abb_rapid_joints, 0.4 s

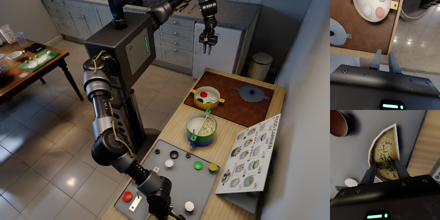R joints 81 51 -124 56 -51 17 -91, 518 -593 45, 0 0 -100, 23 -97 0, 52. L joints 126 59 -126 128 -76 11 -124, 404 394 291, 0 1 -100, -99 15 0, 22. Torso joints 879. Base. Camera 669 -748 1013, -33 58 -75, 91 42 -7
T_ROB_R: MoveAbsJ [81.1,51.3,-124.4,55.7,-51.4,17.0,-91.4], vmax, fine, tool0;
T_ROB_R: g_MoveTo 51.8;
T_ROB_L: MoveAbsJ [125.5,59.2,-125.6,127.8,-76.4,11.1,-124.5], vmax, fine, tool0;
T_ROB_L: g_MoveTo 21.7;
Set_torso [879.1];
Set_base [0.0,0.0,0.0];

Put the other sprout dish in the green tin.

T_ROB_R: MoveAbsJ [89.9,55.1,-123.2,71.1,-58.3,10.2,-89.7], vmax, fine, tool0;
T_ROB_R: g_MoveTo 54.8;
T_ROB_L: MoveAbsJ [125.5,59.3,-125.6,127.8,-76.4,11.0,-124.6], vmax, fine, tool0;
